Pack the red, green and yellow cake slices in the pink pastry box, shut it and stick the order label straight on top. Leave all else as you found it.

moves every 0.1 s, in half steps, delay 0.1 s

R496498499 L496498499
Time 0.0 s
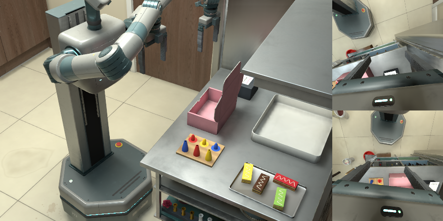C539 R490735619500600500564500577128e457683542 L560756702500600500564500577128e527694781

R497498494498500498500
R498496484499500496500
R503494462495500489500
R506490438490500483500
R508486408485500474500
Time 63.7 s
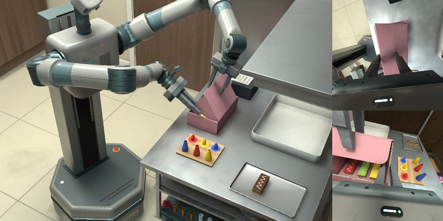C539 R543779594573554458452498412016e462706552 L560764614477596514582527450053e554680685

R417454504e478462483 L485514508492498485500
R430452483e469460472 L480524512485500474500
R448456477 L476532515478500465500
R468472482 L474540515475500459500e491496571
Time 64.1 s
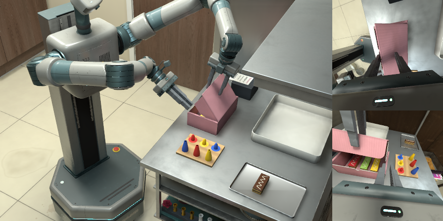C539 R531773596573554459452498412016e460700551 L559765615483598511584520450053e553679689

L474544515471500456500
L476548513472500454500
L478546511473500456500
L481544510475500461500
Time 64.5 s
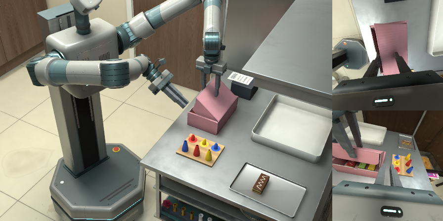C539 R527770594573554458452498412016e457697548 L555773617511599494585487449053e551677702

L483538506478500465500
L488528502485500476500
L490516501492500487500
hold
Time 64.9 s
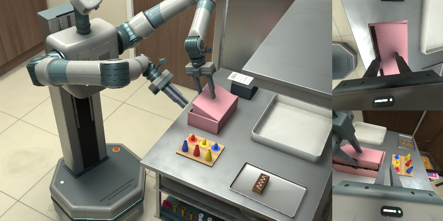C539 R527770594573554458452498412016e457697548 L553779618530594483581466452053e551677703

hold
hold
hold
L491500505510502515500
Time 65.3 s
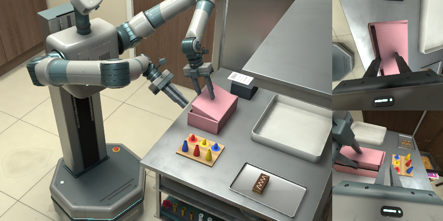C539 R527770594573554458452498412016e457697548 L553779618531593482580464453053e551677703

L485500510519502529513e507506493
L483504510525502541500
L485510508527502544500
L487514504525500543500
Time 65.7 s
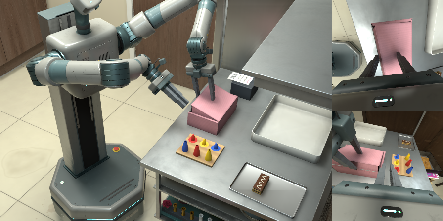C539 R527770594573554458452498413016e457697548 L551780619518598490584480449066e551678703

L490518503521500539500
L492520501516500530500
L494520499511500522500
L496516499
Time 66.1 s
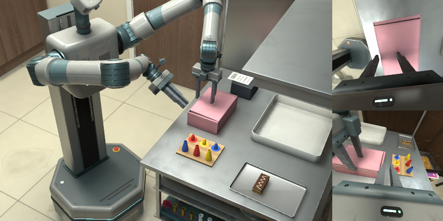C539 R527770594573554458452498413016e457697548 L550783620498600501586502448066e554681698

hold
L496506499
L496504499
L496496499
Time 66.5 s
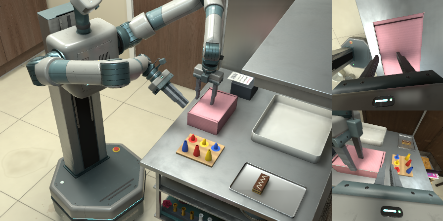C539 R527770594573554458452498412016e457697548 L550784620495600503586505449066e555682696

R498498500 L496486499
L496462499
L496438499
L496420499
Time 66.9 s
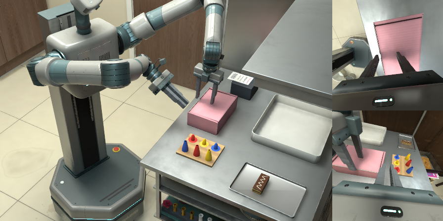C539 R527770594573555458452498413016e457697548 L550780620495600503585506448066e554681697

L496418501
L498432500
L498450500
L498470500
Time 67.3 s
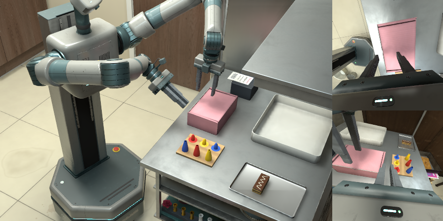C539 R527770594573554458452498412016e457697548 L550769620494600503585506449066e551677699

hold
hold
hold
hold
hold
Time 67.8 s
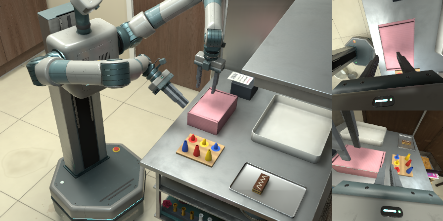C539 R527770594573554458452498413016e457697548 L550767620494600503585507448066e551676699

B501496506
B502490517
B504483530
B506477541
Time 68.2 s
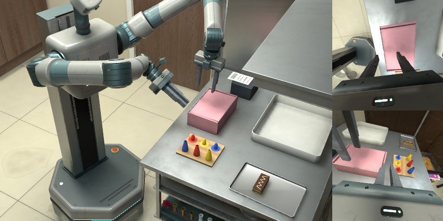C539 R528770596574555461455497411016e458697548 L550767623494600503587507451066e549676701

B507472552
B509467561
B510463568
B511460573
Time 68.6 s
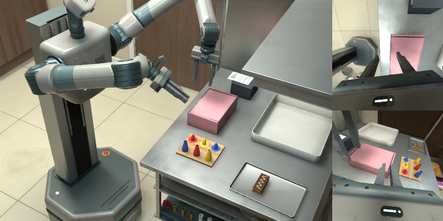C539 R529770607580554475472497404016e471697547 L547767637494600502595507468066e529676715

B512458577
B513457579
B512457578
B511459575
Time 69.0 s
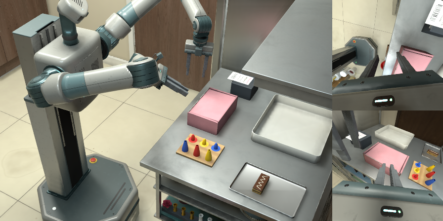C539 R529770619583554492492498400016e482697548 L540767652493600500599506488066e510676723

B511462570
B510466563
B508470555
B506475545
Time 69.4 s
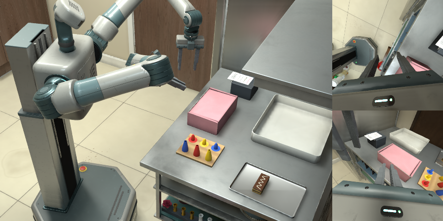C539 R526770630583554509512498401016e495697552 L530767665494600499599506508066e486676730

B505482534
B503488522
B501495510
hold
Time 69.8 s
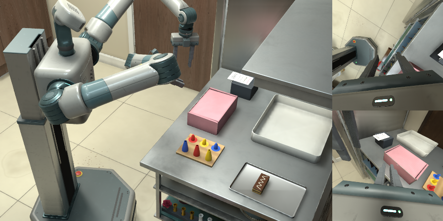C539 R525770635582554516521498402016e502697555 L525767670494600498598506517066e473676731

hold
hold
hold
R499486496 L504498499501502496478
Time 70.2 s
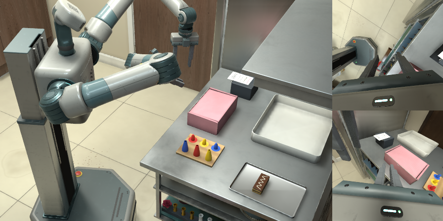C539 R524770636582554516521497402016e502697555 L525767671494600498598507517066e473676731

R501474496500498502511 L512500502499504492500
R511466489495492507500 L525500507498510486500
R527468479490486517500 L541502511495514477500
R544476467485478526500 L560504516494522467500
